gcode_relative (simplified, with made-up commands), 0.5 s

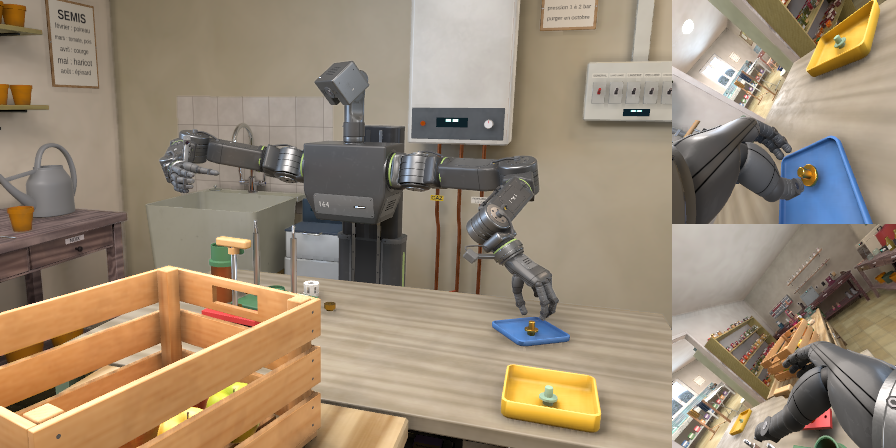R 572 -160 1141, 4 100 -7, 100 -4 0, 75, tips 13 -5 104, 17 83 105, 3 83 105, -11 83 102, -23 82 89. L 487 600 896, -8 17 -98, -44 -89 -12, 34, tips 13 -16 105, 20 -62 106, 5 -62 105, -8 -34 56, -18 -32 50. Base. Camera 1689 730 1302, -88 -43 -20, -43 90 1

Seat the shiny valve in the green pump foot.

T1 G91 G1 X0.0 Y0.0 Z0.0 A0.0 B0.0 C0.0 S75.2
T2 G91 G1 X-0.1 Y-0.4 Z-11.9 A0.0 B0.0 C0.0 S23.2
T2 M100 (thumb) 0.0 -6.4 -0.2
T2 M100 (index) 0.0 5.6 0.8
T2 M100 (middle) 0.0 4.0 1.0
